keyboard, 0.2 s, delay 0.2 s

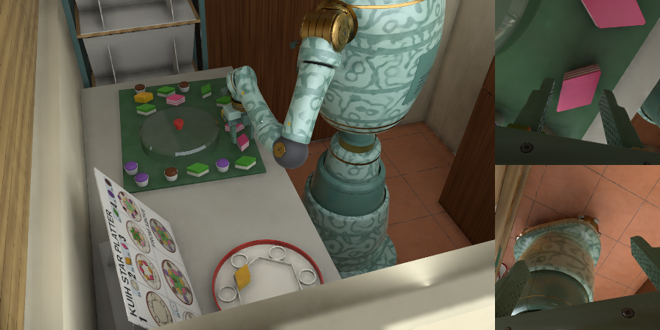R 229 1041 1610, -1 100 -1, 56 1 83, 110. L -15 990 1223, 0 100 0, 91 0 41, 50. Base. Camera 1034, 0 67 74, 100 0 0

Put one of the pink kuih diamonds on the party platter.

-
